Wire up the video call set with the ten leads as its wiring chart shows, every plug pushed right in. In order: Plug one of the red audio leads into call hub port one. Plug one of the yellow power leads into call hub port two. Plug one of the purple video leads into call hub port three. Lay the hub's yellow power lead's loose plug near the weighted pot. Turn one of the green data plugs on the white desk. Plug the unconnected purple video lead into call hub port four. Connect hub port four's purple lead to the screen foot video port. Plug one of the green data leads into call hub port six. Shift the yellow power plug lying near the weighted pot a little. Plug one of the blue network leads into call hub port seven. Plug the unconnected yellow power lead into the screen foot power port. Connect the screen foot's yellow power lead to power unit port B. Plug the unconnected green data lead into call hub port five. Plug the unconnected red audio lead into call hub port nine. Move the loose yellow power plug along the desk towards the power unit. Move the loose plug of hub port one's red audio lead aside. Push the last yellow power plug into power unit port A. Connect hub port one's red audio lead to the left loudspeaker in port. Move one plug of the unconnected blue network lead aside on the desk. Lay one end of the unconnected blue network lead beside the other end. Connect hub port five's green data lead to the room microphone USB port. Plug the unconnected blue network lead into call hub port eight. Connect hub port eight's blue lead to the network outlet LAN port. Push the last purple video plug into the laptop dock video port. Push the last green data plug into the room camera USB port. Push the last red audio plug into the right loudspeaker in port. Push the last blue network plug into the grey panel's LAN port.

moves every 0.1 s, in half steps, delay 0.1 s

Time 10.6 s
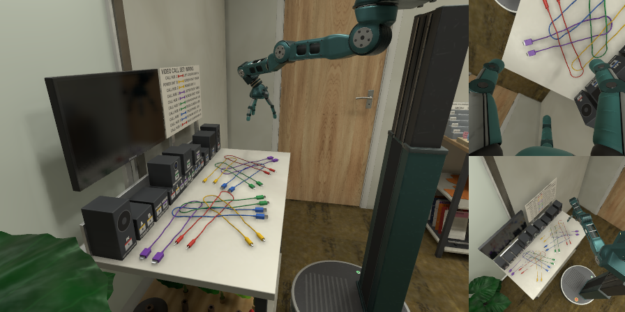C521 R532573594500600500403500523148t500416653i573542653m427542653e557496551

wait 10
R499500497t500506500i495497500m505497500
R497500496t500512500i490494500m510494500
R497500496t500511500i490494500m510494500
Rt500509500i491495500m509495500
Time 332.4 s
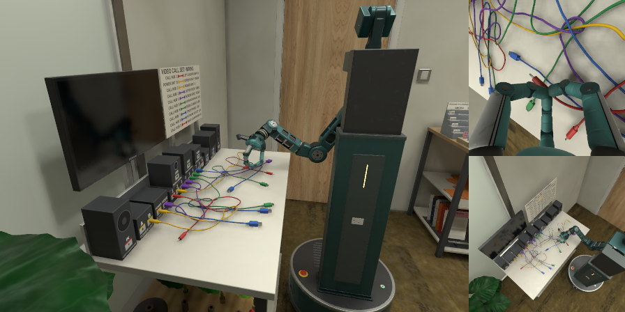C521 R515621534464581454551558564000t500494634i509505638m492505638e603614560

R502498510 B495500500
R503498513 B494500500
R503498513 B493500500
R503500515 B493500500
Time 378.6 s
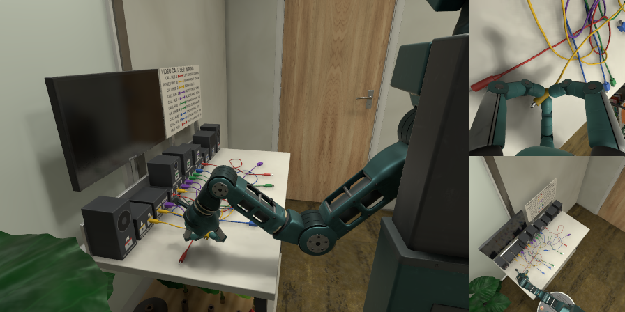C521 R479625411505586551590474535011t500487635i511506635m487508636e550605387

R483500415500512500500t500506496i491496494m513492490
R488498431500510500500t500505496i492497495m512492490
R495496457500514500500i492497495
R509498505500524500500i492497495m512492490
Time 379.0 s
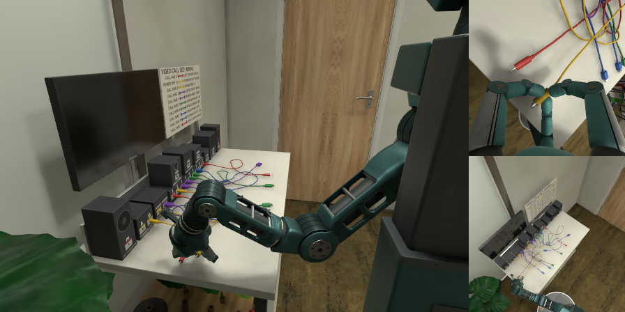C521 R476625395510586550593474525011t500487635i511506635m487508636e546601378

R521502547500534500500i492497495m512492490
R524514564500536500500i492497495m512492490
R521522560500530500500i492497495m512492490
R514528539500518500500i492497495
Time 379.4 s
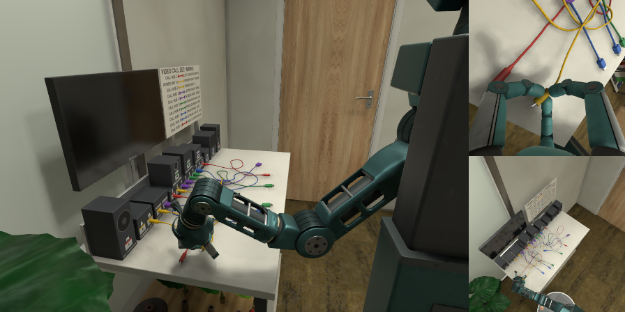C521 R481627404522586546597474502011t500487635i511506635m487508636e545600380

R505530516500508500500i492497495
R503524504i492497495m512492489
R500516500i492497495m512492489
R500508500i492497496m512492490
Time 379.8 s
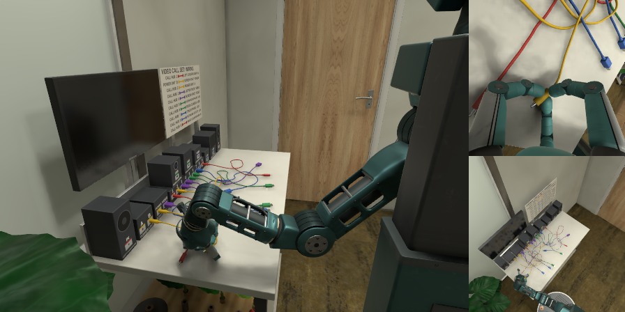C521 R482633407525586545596474496011t500487635i511506635m487508636e546602382

Ri492497496m512492490
Ri492498496m512492490
Ri492498495m512492490
Rt500504497i494498496m509494492
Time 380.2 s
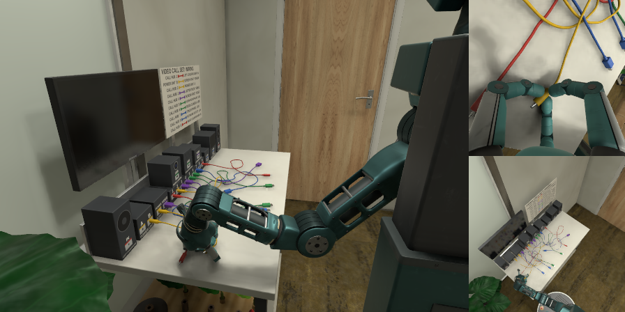C521 R482633407525586545596474496011t500486635i511506636m487508635e547602382

Rt500501499i498499499m503498498
Rt500499500i501500500m499500500
Rt500499500i501501500m499501500
Rt500498500i502501500m498501500
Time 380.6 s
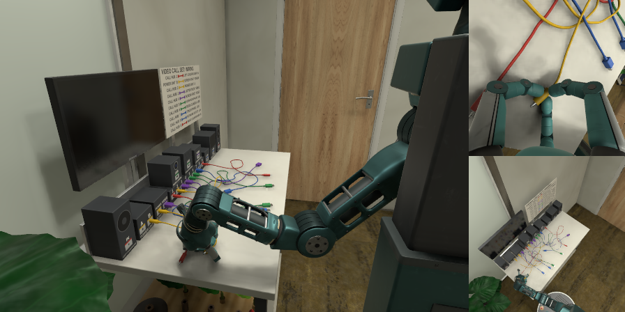C521 R482633407525586545597474496012t500485635i511506636m486508636e547602382

Rt500497500i503502500m498501500
Rt500495500i506504500m496503500
Rt500495501i506504501
hold
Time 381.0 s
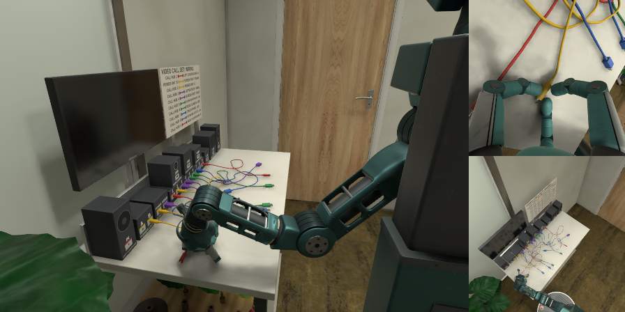C521 R482633407525586545597474496021t500481635i515509636m483510636e547602382

Rm499501501
Rt500499501
hold
hold
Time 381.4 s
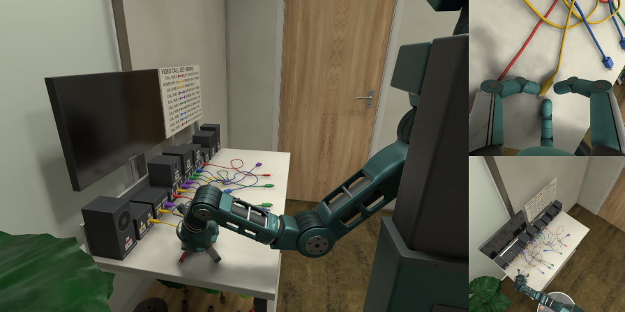C521 R482633407525586545597474496026t500478636i518511637m481511636e547602382

hold
hold
R501492498
R499482497
R496468491
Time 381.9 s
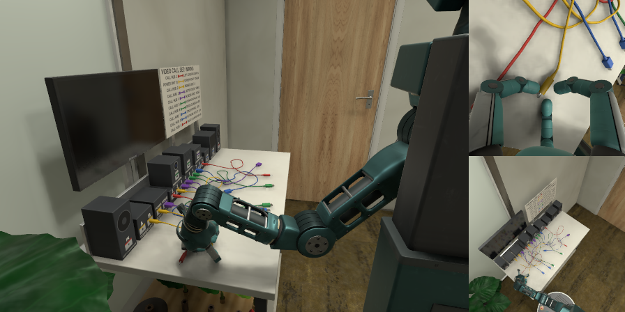C521 R482633407525586545597474496027t500478637i518511637m481511637e546602382

R493462487
R490466484
R492474485
R496486491
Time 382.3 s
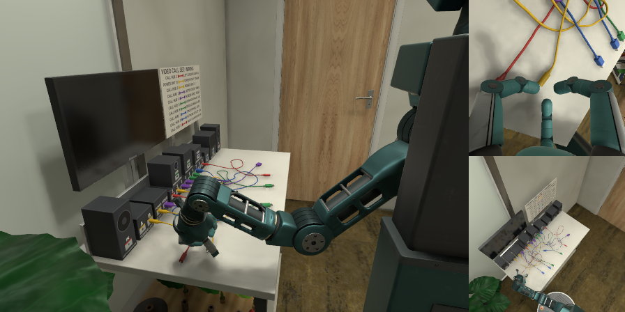C521 R481626405525586545597474496027t500478637i518511637m481511637e543599381

R499496497
hold
hold
R501496507496496503500t500502499i498499499m502499499
R504490518490490506500t500507496i492495495m509495495
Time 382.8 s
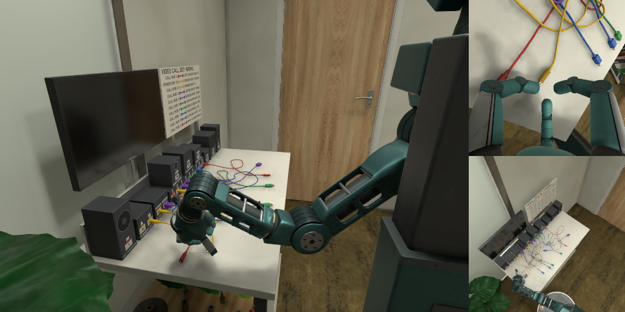C521 R480624404525586545596474496027t500478637i518511637m481511637e542597380

R511484535483482511500t500502499i498499499m502499499
R515480550476474517500t500506497i492495495m508495495
R517480558472470519500t500499503i503502503m498501503
R517480560471468521500t500498502i503502503
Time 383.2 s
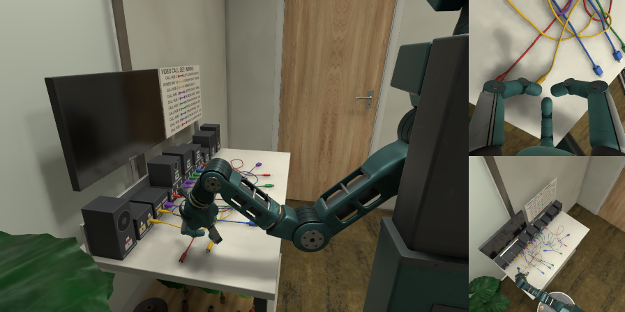C521 R481621410512592536598483512015t500483634i513508634m486508634e546602388

R517484560471466521500
R517488560469468520500m498501501
R517492560469468520500
R516494562469466520500
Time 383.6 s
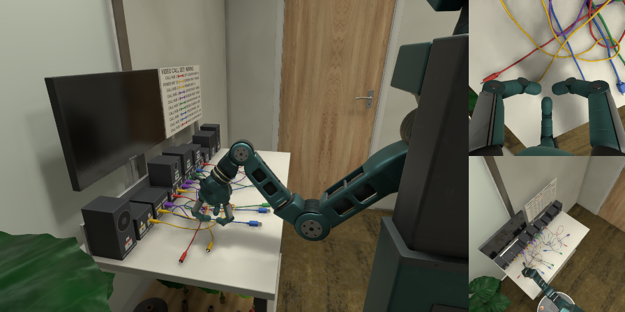C521 R485617423489598515593504537020t500481636i516509636m485509637e554605403

R517498560469466520500
R515500559469466522500
R515504559469468522500
R515506559471468521500
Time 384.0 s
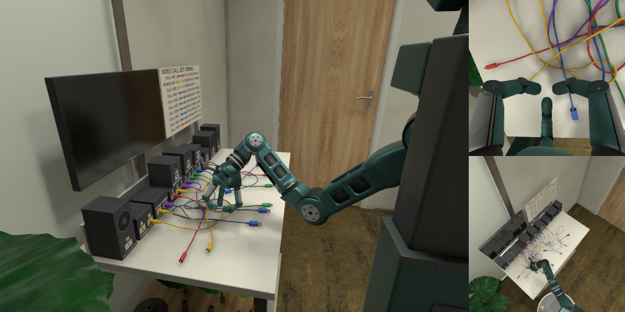C521 R488617436473596488578529556021t500481636i516509637m484509637e560603419

R514510556472468519500
R513512554473470518500
R509510540479478514500
R506506523488488510500
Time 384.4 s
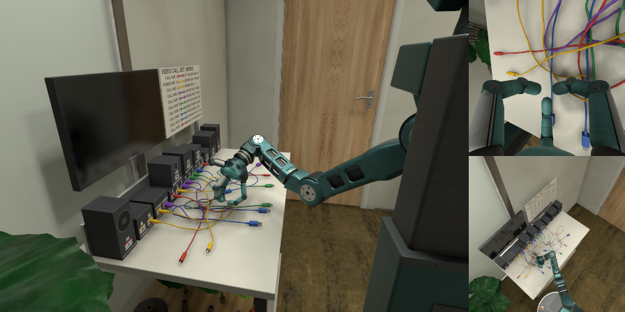C521 R491618447465585461557552563021t500481636i516509637m484509637e563595433

R503504508495494504500
hold
hold
R500500500
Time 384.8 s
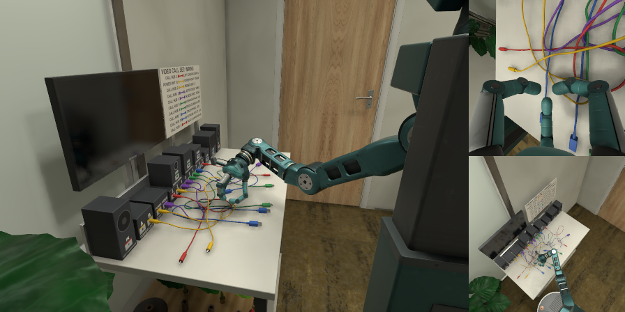C521 R491619450464581454551558563021t500481636i516509637m484509637e562591437

B499500500
B491500500
B477500500
B462500500
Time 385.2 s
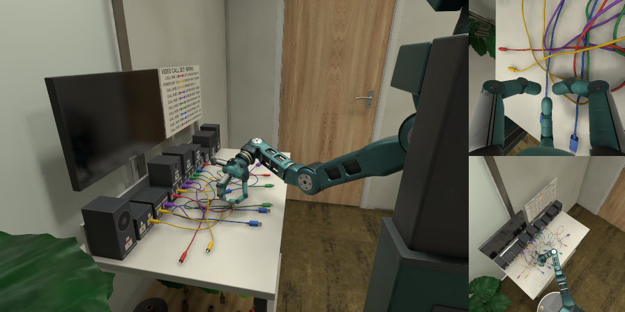C521 R491619450464581454551558563021t500481636i516509637m484509637e562591436

B451500500
B446500500
B448500500
B456500500
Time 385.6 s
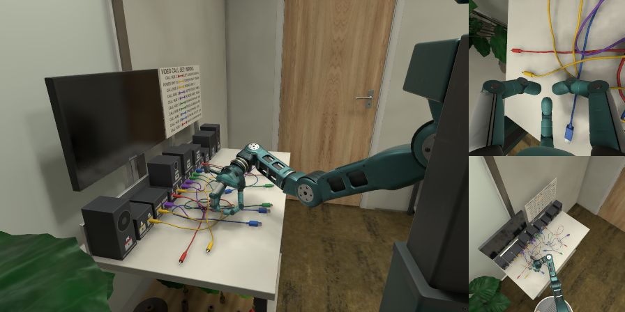C521 R486619429464581454551558564021t500481636i516509637m484509637e558591417

B468500500
B484500500
hold
hold
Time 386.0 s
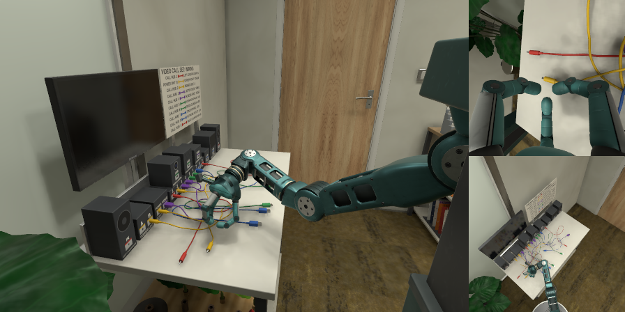C521 R483619415464582455551558564021t500481636i516509637m484509637e554591402

hold
hold
hold
hold
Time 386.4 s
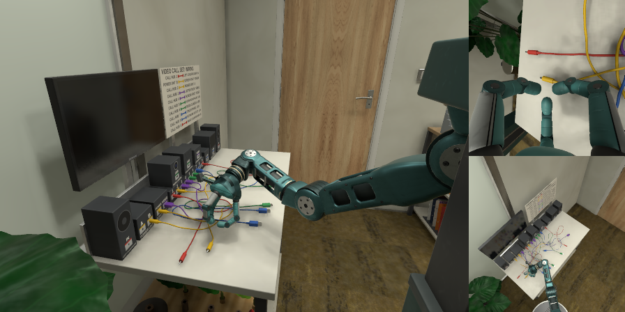C521 R483619416464581454551558563021t500481636i516509637m484509637e554591403

hold
R501512503
R502524501
R502530501
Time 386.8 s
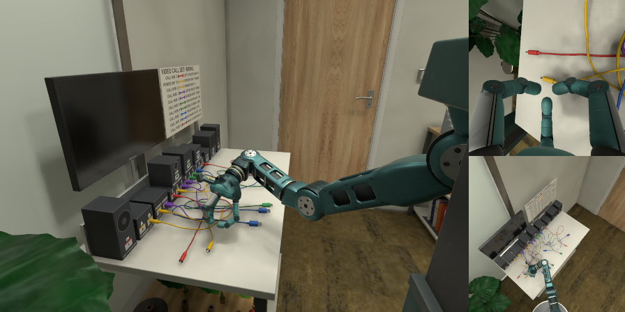C521 R483620416464581454551558564021t500481636i516509637m484509637e554591403

R502530501
R502518501
R502506501
hold
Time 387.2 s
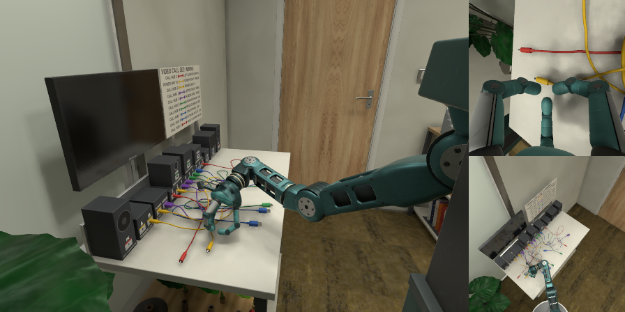C521 R484626416464581454551558563021t500481636i516509637m484509637e555592403

hold
R493508492500502500500
R486518484
R486526479500502500500
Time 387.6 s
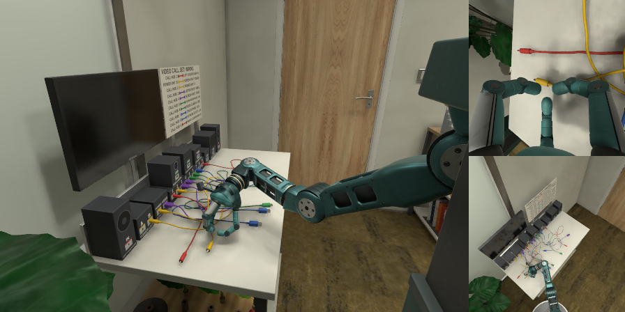C521 R483627415464581455551558563021t500481636i516509637m484509637e555592402

R487528482502504501500
R492524489
R497518496t500503500i498499500m503499500
R502510501t500505500i496497500m504497500
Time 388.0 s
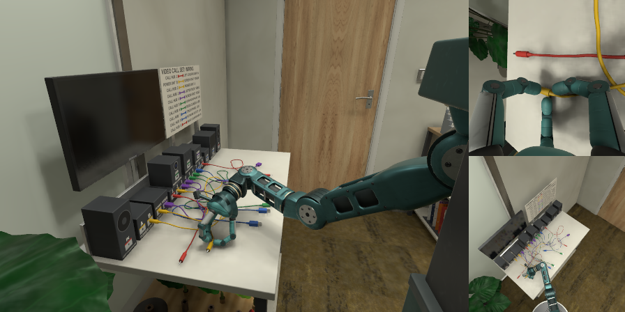C521 R480633412463582456552558563021t500481636i516509637m484509637e555595399

R502504501t500505500
R500504500t500504500i496497500m504497500
Rt500504500i495497500m505497500
Rt500504500i500500499m500500499
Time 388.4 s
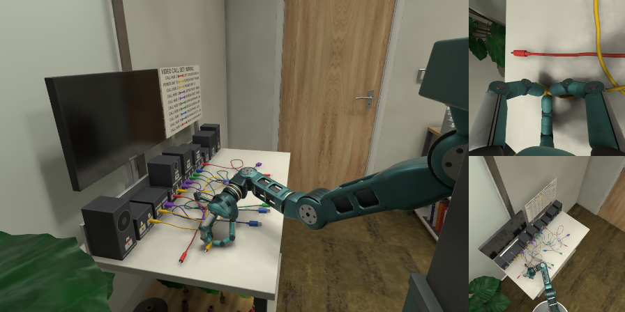C521 R480634412463582456552558563010t500487636i512507637m489507637e555595399

Rt500502500i501501499
Rt500502498i495497496m505497496
hold
Rm505497498
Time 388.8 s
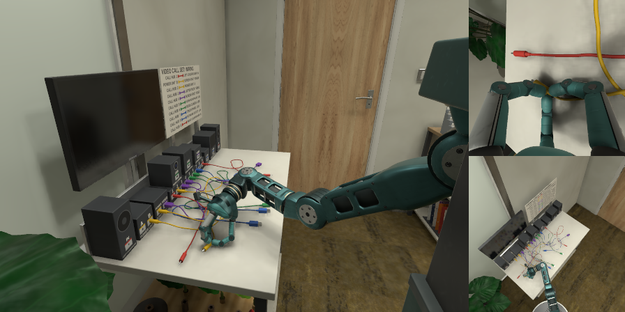C521 R480634412462582456552558563007t500489635i511506636m489506636e555595399

Ri494497496m506497497
Ri493496495
Rt500502500m507496496
R500500500i492495494m507496495
R500492500t500502499i491495493m508495494
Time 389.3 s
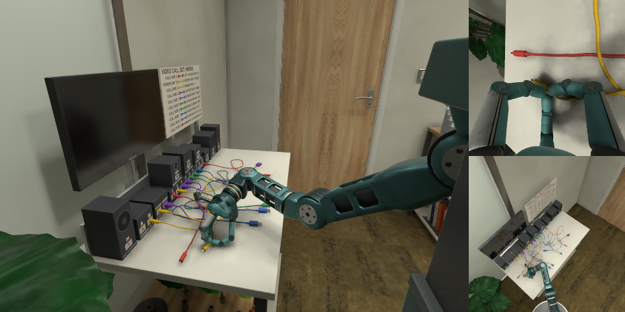C521 R480634412463582456552558563006t500490634i511506637m490506636e555595399

R500480500i490494492m509495493
R498464499500502500500t500504497m510494493
R494454499500506500500t500504498i490494493
R483458503499520502500i490494492m510494492
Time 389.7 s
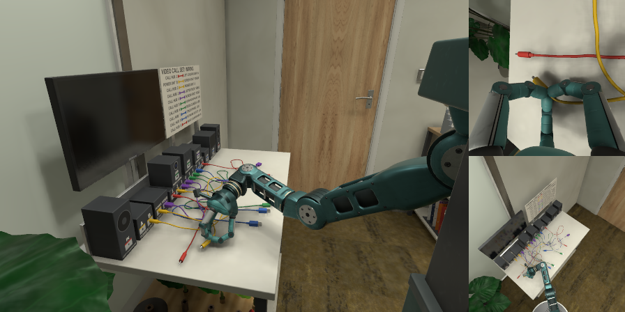C521 R480629412462582456553558562002t500492633i509505636m491505636e555595399

R472470506498534504500t500503499i489494492m511493492
R463484506498546504500t500504498i488493491m512493491
R456494507498552504500i487493490m513493490
R454498506498556504500t500505497i486492489m514492489
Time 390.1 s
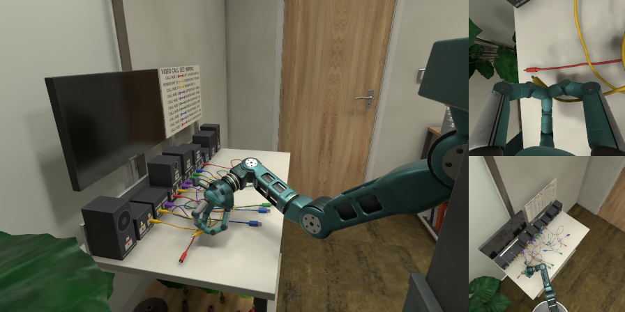C521 R474623414452581466565559548001t500494633i509505636m491505636e557600394

R454500506500556504500t500506496i486492488m515492488
R452500507500556504500i485491487m515491487
R450502506499558502500t500507496i484491487m516491487
R450504506499558502500t500507495i484491486m517490486
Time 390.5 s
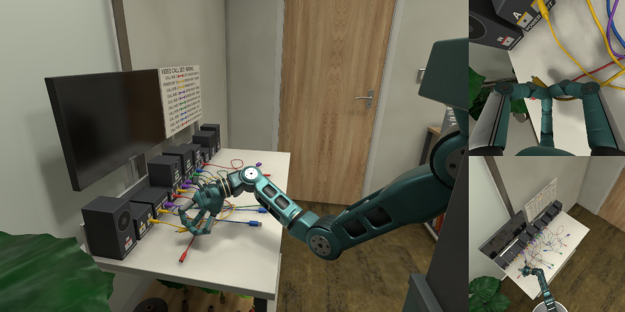C521 R464622416440579487577561517001t500494633i509505637m491505637e558607384

R450508506500556504500t500508495i483490485m517490485
R451514509503548504500t500508494i482490484m518490484
R448518509503536504500
R445518510501522503500
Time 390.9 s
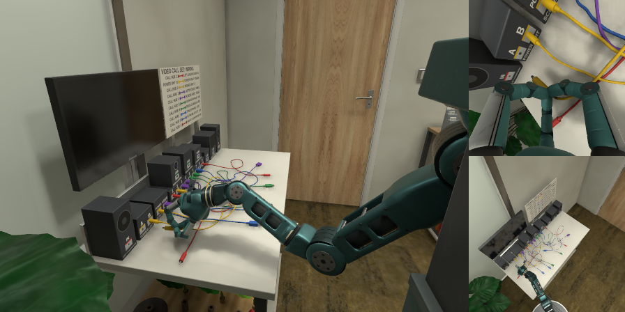C521 R453624418439578511577562485001t500494633i509505637m491505637e555609376

R447518511
R460512509
R477508506
R489502503
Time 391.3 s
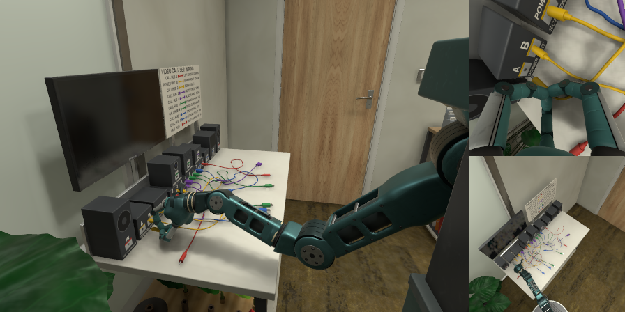C521 R442627421439578517574563478001t500494633i509505637m491505637e548604376

R497500501
Rt500509494
hold
R498500499
R492498503501500498500
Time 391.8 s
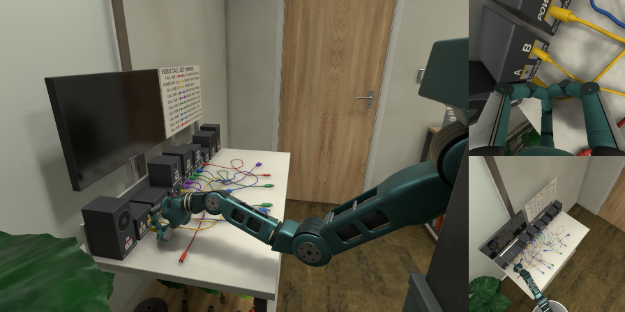C521 R440628421439578517574563478001t500494634i509505637m491505637e546603377

R485496503501498498500
R487498503
R490500502
R493502501
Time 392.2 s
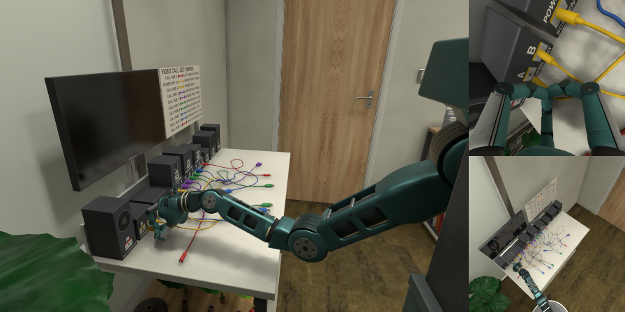C521 R438627421440578517575563479000t500494634i509505637m491505637e544601377

R496504498
R496504498
R495504497
R494500499
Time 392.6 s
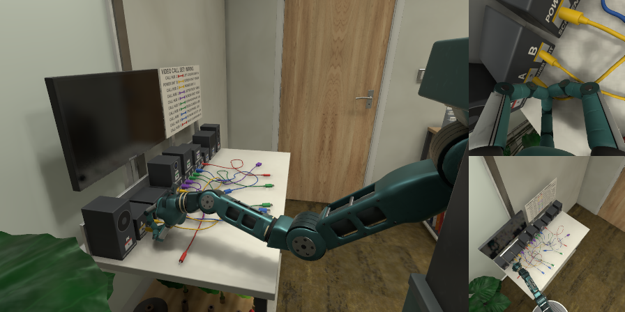C521 R437628421440578517575563479000t500494634i509505637m491505637e543600378

R494496504
hold
R496498503500500500500
hold
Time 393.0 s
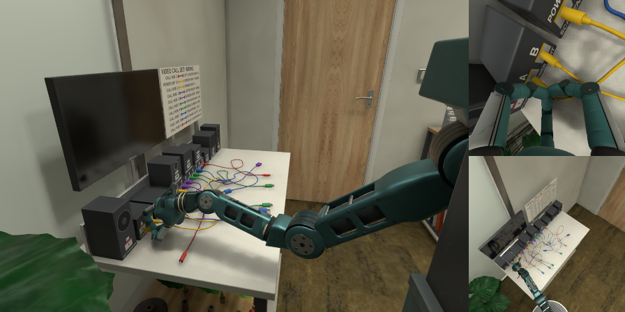C521 R436628422440578517575562479001t500494634i509505637m491505637e542599378

hold
Rt500510493i480489482m520489482
Rt500511492i479488480m521488480
R496496503
R494496504
R491498504
R489498503
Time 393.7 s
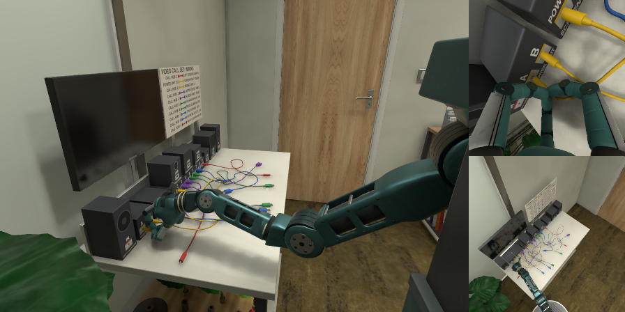C521 R436628422440578517576562479000t500494634i509505637m491505637e542598378

R487498504
R482498504
R480496503
R479496505
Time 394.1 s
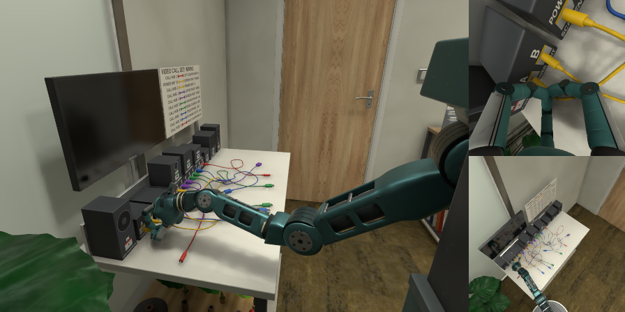C521 R435628422440579517576562479000t500495633i509505637m491505637e541597379

R482500504
R484496505
hold
hold
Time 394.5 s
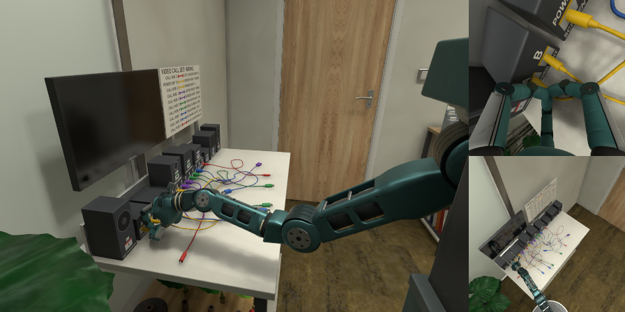C521 R434628422440579516576562479000t500495633i509505637m491505637e540595379

R492496503
R499496502t500505496i485491486m515491486
R499498502t500495500i497498494m503498494
Rt500487503i507504499m494504499
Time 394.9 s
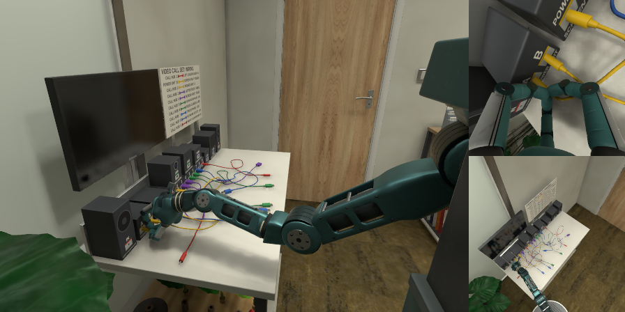C521 R434628422440578517575562479000t500495633i509505637m491505637e541597379

Ri508505500m492505500
Rt500489504i509505501m492505501
Rt500496501i504502501m496502501
Rt500499500
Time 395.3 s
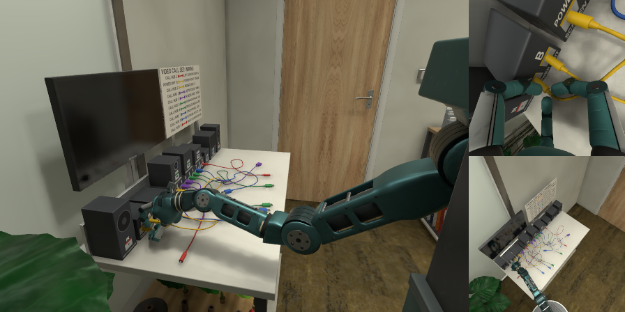C521 R434628422440578517575562479019t500482636i516509636m484509636e540596379

hold
hold
R504496500t500499501
R510490498
R521478495
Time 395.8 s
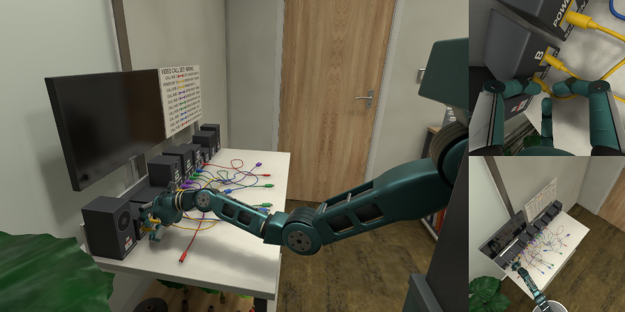C521 R435627422440578517575562479022t500481637i517510637m483510637e541597379

R533466492
R551458488
R563456483500496500500
R558464478501486498500
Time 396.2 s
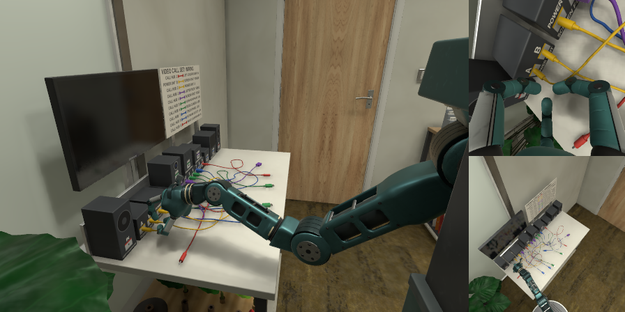C521 R443619420440578517575563479022t500481637i517510637m483510637e546602377

R549476474499476497500
R535490466499462497500
R524502463500450496500
R517508462500444496500
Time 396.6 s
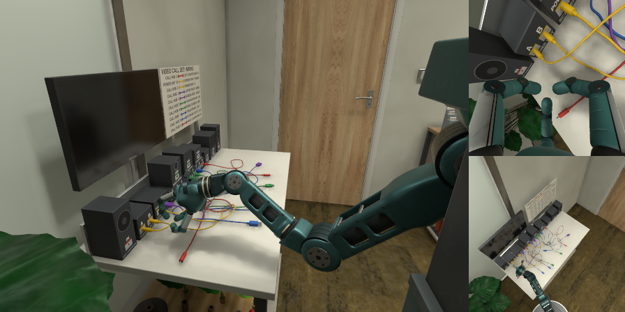C521 R453615413439579504579561497022t500481637i517510637m483510637e553607377

R516508461499444497500
R515506463499444497500
R515506463499444497500
R516506461499444497500
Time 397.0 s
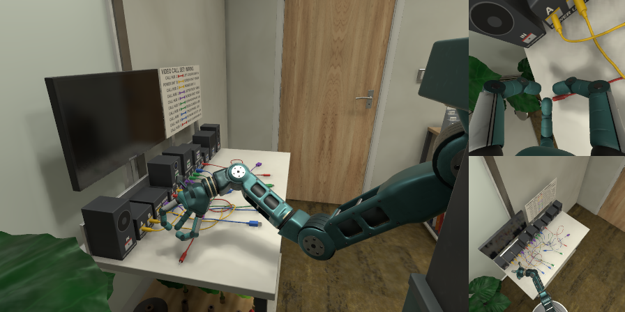C521 R457617404444581480575559529022t500481637i517510637m483510637e552604383

R516508461499444497500
R516506463499448497500
R515504467499452497500
R509504473501464498500
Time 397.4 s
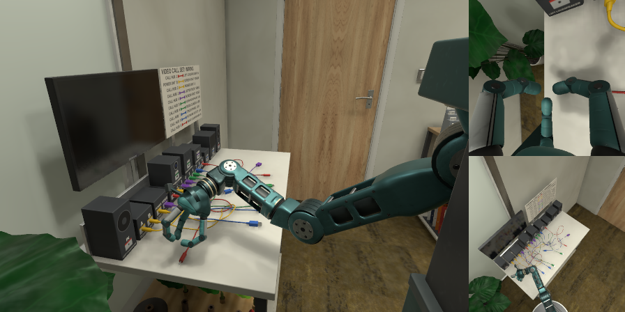C521 R461619395458581460558558557022t500481637i517510637m483510637e547597388

R506502483500478500500
R505502491498488499500
hold
hold
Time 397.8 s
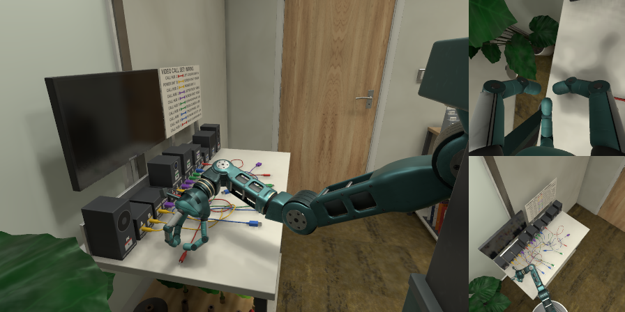C521 R462619391465581454549558565022t500481637i517510637m483510637e543592390

B501500500
B510500500
B523500499
R501500507500500500500 B533500498
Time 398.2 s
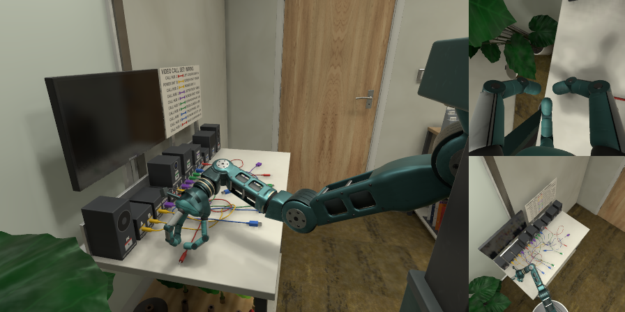C521 R462619393465582454549558565022t500481637i517510637m483510637e543591392

R502502510 B532500498
B521500499
hold
hold
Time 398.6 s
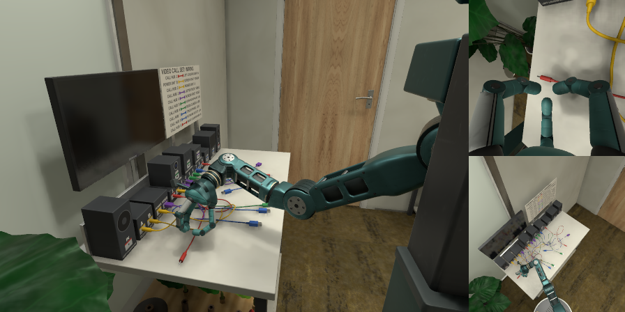C521 R466619408465581453550558564022t500481637i517510637m483510637e546591404

hold
hold
hold
R501500503
